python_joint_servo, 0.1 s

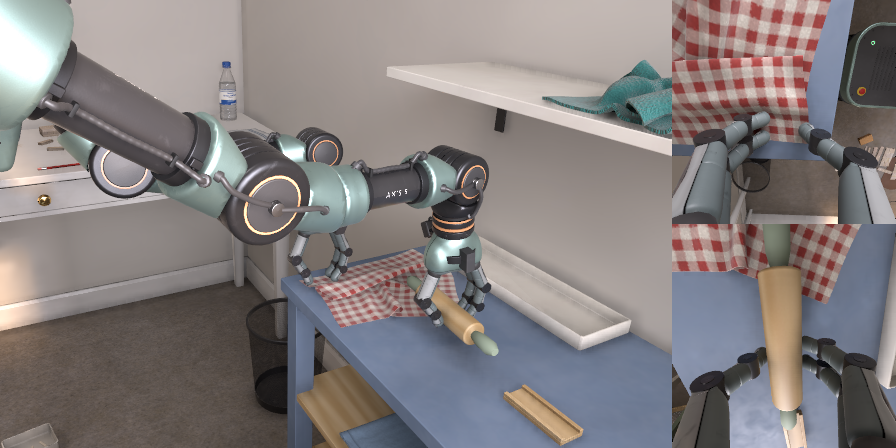R joints 47 -10 41 -7 -80 13, 668 -126 51, 14 3 -99, 99 -8 14, 31, tips 0 -24 145, 12 24 146, -12 24 146. L joints 29 -11 65 -6 -94 5, 571 129 18, 1 -7 -100, -100 0 -1, 31, tips 0 25 145, 12 -23 147, -12 -23 147. Torso joints 727. Base. Camera 121 -727 529, 45 80 -39, 88 -47 3
right.servo_j([0.821, -0.182, 0.712, -0.115, -1.397, 0.219])
right.gripper.move(0.031)
right.move_thumb(0.000, -0.024, 0.145)
right.move_index(0.012, 0.024, 0.146)
right.move_middle(-0.012, 0.024, 0.146)
left.servo_j([0.506, -0.196, 1.143, -0.104, -1.633, 0.083])
left.gripper.move(0.031)
left.move_thumb(0.000, 0.025, 0.145)
left.move_index(0.012, -0.023, 0.147)
left.move_middle(-0.012, -0.023, 0.147)
torso.move(0.727)
base.move(0.000, 0.000, 0.000)

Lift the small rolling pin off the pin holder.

right.servo_j([0.784, -0.161, 0.807, -0.107, -1.436, 0.166])
right.gripper.move(0.017)
right.move_thumb(0.000, -0.002, 0.136)
right.move_index(0.012, 0.005, 0.140)
right.move_middle(-0.012, 0.005, 0.140)
left.servo_j([0.509, -0.194, 1.133, -0.101, -1.628, 0.083])
left.gripper.move(0.033)
left.move_thumb(0.000, 0.024, 0.145)
left.move_index(0.012, -0.024, 0.147)
left.move_middle(-0.012, -0.026, 0.147)
